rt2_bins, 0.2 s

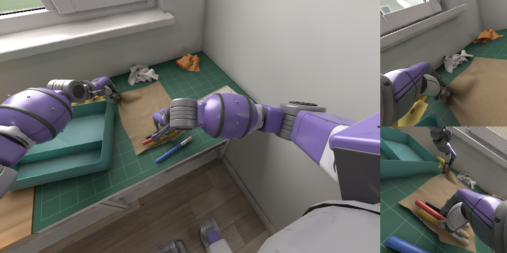R 453 -48 29, -2 8 -100, 98 22 0, 12, tips 16 34 124, 21 60 125, 4 62 123, -13 58 121. L 717 87 35, 14 -23 -96, -93 30 -21, 0, tips 20 -42 126, 22 -54 127, 6 -41 122, -13 -47 122. Base. Head -23 56. Camera 152 -28 499, 51 -22 -83, -40 -92 0

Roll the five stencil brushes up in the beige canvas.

0 130 128 134 128 128 128 255 128 128 128 128 128 128 128 128 128 128 128 128 128 128 128 128 128 128 255 128 128 128 128 128 128 128 128 128 128 128 128 128 128 128 128 128
